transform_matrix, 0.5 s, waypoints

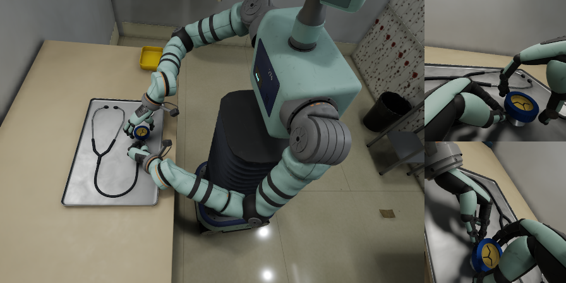R 468 -24 841, -1 0 -100, 93 37 -1, 57, tips 13 5 104, 17 74 105, 3 74 105. L 474 12 821, -9 -83 -55, -99 11 0, 0, tips 13 -35 105, 14 -47 106, 5 -38 52. Base. Camera 396 479 1561, -20 -51 -83, -98 16 13
right matrix: -0.371 0.929 -0.009 0.468 0.929 0.371 0.003 -0.024 0.007 -0.007 -1.000 0.841; gripper: 0.057; thumb: 0.013 0.005 0.104; index: 0.017 0.074 0.105; middle: 0.003 0.074 0.105
left matrix: -0.060 -0.994 -0.094 0.474 -0.542 0.111 -0.833 0.012 0.838 0.001 -0.545 0.821; gripper: 0.000; thumb: 0.013 -0.035 0.105; index: 0.014 -0.047 0.106; middle: 0.005 -0.038 0.052
base: 0.000 0.000 0.000

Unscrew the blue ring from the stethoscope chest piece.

right matrix: -0.071 0.997 0.001 0.469 0.997 0.071 0.002 -0.023 0.001 0.001 -1.000 0.841; thumb: 0.013 0.005 0.105; index: 0.018 0.074 0.105
left matrix: -0.061 -0.994 -0.094 0.474 -0.543 0.111 -0.832 0.012 0.838 0.000 -0.546 0.821; thumb: 0.020 -0.076 0.076; index: 0.024 -0.004 0.074; middle: 0.005 -0.037 0.053
